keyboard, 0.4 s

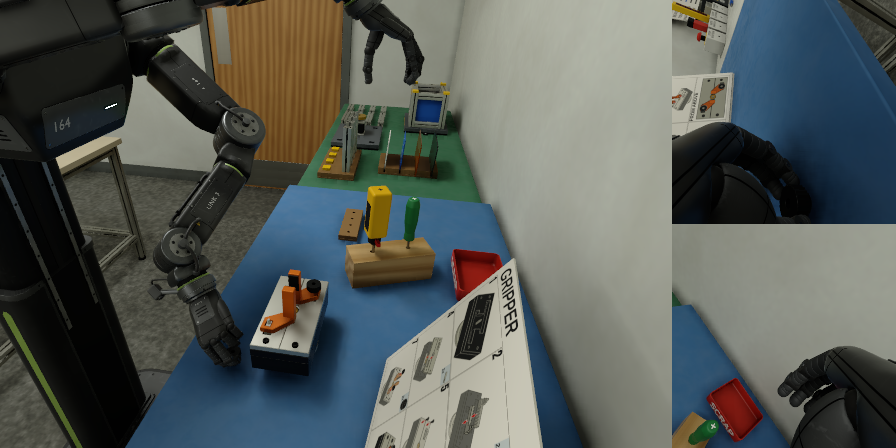R 97 130 726, 1 100 -1, 99 -1 13, 58, tips 12 4 105, 18 74 106, 3 75 106, -11 75 102, -23 77 91. L -170 554 475, 44 89 12, -27 0 96, 20, tips 13 -23 104, 20 -56 105, 5 -56 105, -8 -34 50, -18 -34 45. Base. Camera 570, 1 51 86, 100 -3 0

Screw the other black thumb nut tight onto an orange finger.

L> r61 q2 x15 ring 0 -1 -2 little 0 -1 -2
